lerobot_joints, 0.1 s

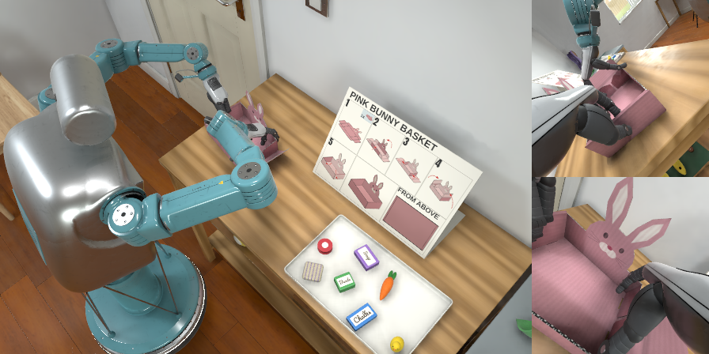R joints 118 29 -110 113 58 -72 94, 553 -86 41, -4 0 -100, 100 -1 -4, 96, tips 14 -38 105, 21 80 125, 2 121 122. L joints 88 41 -75 88 115 -60 -56, 554 98 36, 0 -21 -98, 1 98 -21, 0, tips 18 -42 124, 19 -62 124, 7 -45 63. Torso joints 157. Base. Camera 109 -930 1268, 27 49 -83, 80 -59 -8
{"right_j1.pos": 117.6, "right_j2.pos": 28.8, "right_j3.pos": -109.8, "right_j4.pos": 113.3, "right_j5.pos": 57.6, "right_j6.pos": -71.9, "right_j7.pos": 94.0, "right_grip.pos": 100, "right_thumb_x.pos": 13.9, "right_thumb_y.pos": -37.7, "right_thumb_z.pos": 105.3, "right_index_x.pos": 21.2, "right_index_y.pos": 80.4, "right_index_z.pos": 125.1, "right_middle_x.pos": 2.2, "right_middle_y.pos": 121.3, "right_middle_z.pos": 121.8, "left_j1.pos": 87.9, "left_j2.pos": 40.8, "left_j3.pos": -75.4, "left_j4.pos": 87.7, "left_j5.pos": 115.0, "left_j6.pos": -59.8, "left_j7.pos": -56.1, "left_grip.pos": 0, "left_thumb_x.pos": 18.1, "left_thumb_y.pos": -42.1, "left_thumb_z.pos": 123.6, "left_index_x.pos": 19.0, "left_index_y.pos": -62.3, "left_index_z.pos": 124.2, "left_middle_x.pos": 6.7, "left_middle_y.pos": -44.8, "left_middle_z.pos": 63.0, "t1.pos": 156.7, "forward.pos": 0.0, "left.pos": 0.0, "turn_left.pos": 0.0}

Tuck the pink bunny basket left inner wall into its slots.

{"right_j1.pos": 116.9, "right_j2.pos": 28.5, "right_j3.pos": -110.5, "right_j4.pos": 113.7, "right_j5.pos": 55.5, "right_j6.pos": -72.1, "right_j7.pos": 95.6, "right_grip.pos": 100, "right_thumb_x.pos": 15.5, "right_thumb_y.pos": -36.1, "right_thumb_z.pos": 106.8, "right_index_x.pos": 20.7, "right_index_y.pos": 80.8, "right_index_z.pos": 125.8, "right_middle_x.pos": 3.0, "right_middle_y.pos": 113.5, "right_middle_z.pos": 124.7, "left_j1.pos": 81.1, "left_j2.pos": 42.4, "left_j3.pos": -69.7, "left_j4.pos": 86.2, "left_j5.pos": 122.3, "left_j6.pos": -58.0, "left_j7.pos": -65.2, "left_grip.pos": 0, "left_thumb_x.pos": 22.1, "left_thumb_y.pos": -71.8, "left_thumb_z.pos": 107.6, "left_index_x.pos": 19.8, "left_index_y.pos": -40.0, "left_index_z.pos": 114.8, "left_middle_x.pos": 6.7, "left_middle_y.pos": -44.8, "left_middle_z.pos": 62.9, "t1.pos": 156.3, "forward.pos": 0.0, "left.pos": 0.0, "turn_left.pos": 0.0}
